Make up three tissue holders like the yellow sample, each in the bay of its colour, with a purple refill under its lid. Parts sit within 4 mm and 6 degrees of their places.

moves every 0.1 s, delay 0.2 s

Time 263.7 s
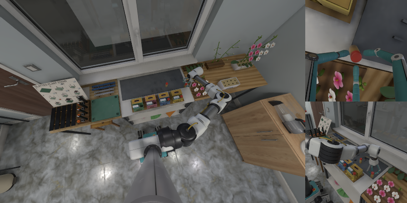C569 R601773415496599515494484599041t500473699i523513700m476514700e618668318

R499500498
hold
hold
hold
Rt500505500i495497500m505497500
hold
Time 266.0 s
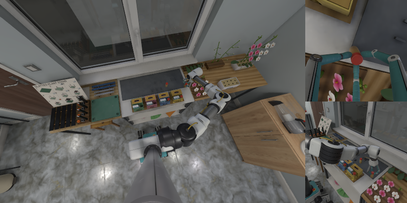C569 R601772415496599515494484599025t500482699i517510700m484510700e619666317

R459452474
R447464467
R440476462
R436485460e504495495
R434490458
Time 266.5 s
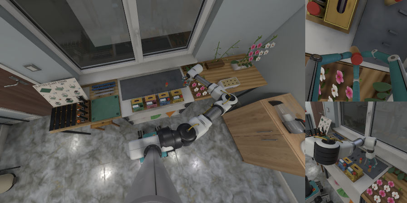C569 R589755407496599516494484598025t500482699i517510700m484510700e624662311

R433492458
R433494457
R433494458
R433495458
R433495458
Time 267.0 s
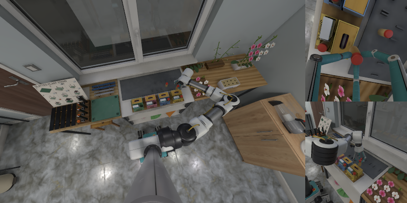C569 R565752392497599516494484599025t500482699i517510700m484510700e624661312

R433495458e486504519
R433494458
R433494458499500501500
R433494458
R433495458
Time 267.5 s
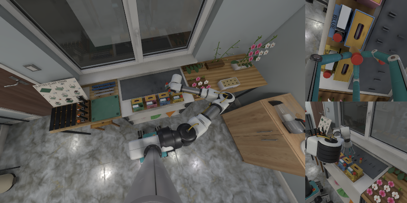C569 R540750377496599516494484599025t500482699i517510700m484510700e619664319

R434498459
R437502460
R446508466e465516527
R457514472e470515521
R470521480
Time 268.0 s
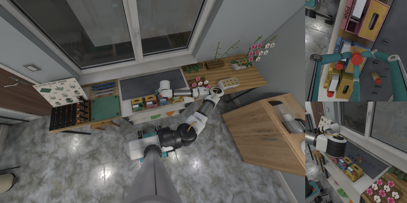C569 R514750360496599515494485599025t500482699i517510700m484510700e606670331

R481524486
R489523492
R495519496
R497513497
hold
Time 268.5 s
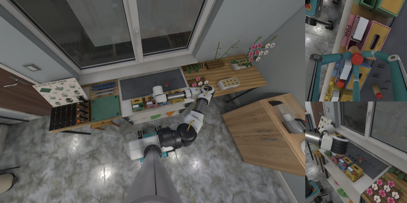C569 R506758355496599515494485599025t500482699i517510700m484510700e599675335

hold
hold
R500499499
hold
hold
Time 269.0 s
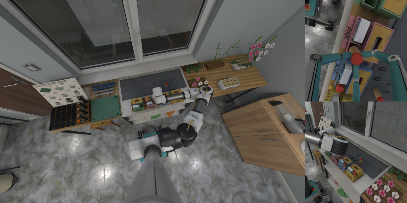C569 R506760355496599515494485599025t500482699i517510700m484510700e599676335

hold
R499502499
R499506499501499499500
R499512498
R499517498
R500520499
R500521499
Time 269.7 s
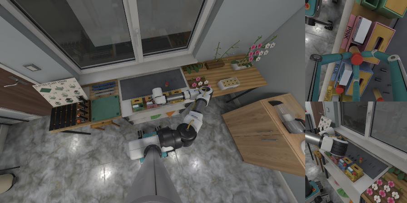C569 R506763355496599515493485599025t500482699i517510700m484510700e598678335

R499521499
R499521498
R499518498
R500514498
hold
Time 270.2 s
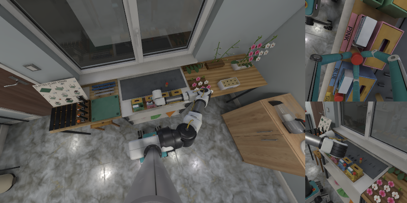C569 R506772354496599515493484599025t500482699i517510700m484510700e598682334

hold
hold
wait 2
R499499499t500495500i505503500m495503500
hold
Rt500496499i504503499m496503499
